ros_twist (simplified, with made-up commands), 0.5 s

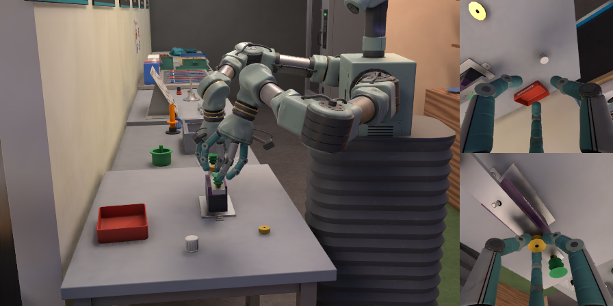R 494 62 119, 2 -10 -100, 53 -84 9, 23, tips 0 -18 146, 16 10 147, -18 11 147. L 447 345 190, 38 12 -92, -21 98 4, 54, tips 0 35 147, 30 -17 146, -30 -17 146. Base. Camera 312 1574 579, 9 -96 -27, -100 -9 -1

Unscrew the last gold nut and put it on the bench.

right_twist: {linear: {x: 0.001, y: 0.000, z: 0.000}, angular: {x: -0.04, y: 0.19, z: 1.88}}
right_gripper: {position: 0.008}
right_thumb: {thumb_x: 0.000, thumb_y: -0.025, thumb_z: 0.011}
right_index: {index_x: 0.032, index_y: 0.016, index_z: 0.022}
right_middle: {middle_x: -0.032, middle_y: 0.019, middle_z: 0.019}
left_twist: {linear: {x: 0.000, y: 0.000, z: 0.000}, angular: {x: 0.00, y: 0.00, z: 0.00}}
left_gripper: {position: 0.054}
left_thumb: {thumb_x: 0.000, thumb_y: 0.000, thumb_z: 0.000}
left_index: {index_x: 0.000, index_y: 0.000, index_z: 0.000}
left_middle: {middle_x: 0.000, middle_y: 0.000, middle_z: 0.000}
cmd_vel: {linear: {x: 0.000, y: 0.000}, angular: {z: 0.000}}
